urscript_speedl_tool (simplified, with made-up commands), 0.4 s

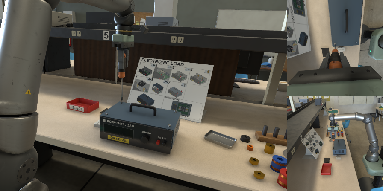R -78 121 780, 0 100 0, -30 0 -95, 31. Base. Camera 388, 2 30 95, 100 -6 0

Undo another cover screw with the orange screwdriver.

speedl(in_tool([-0.005, 0.004, 0.003, 0.00, 0.00, 2.15]), a=5)
rq_move(205)
set_base([0.000, 0.000, 0.000])
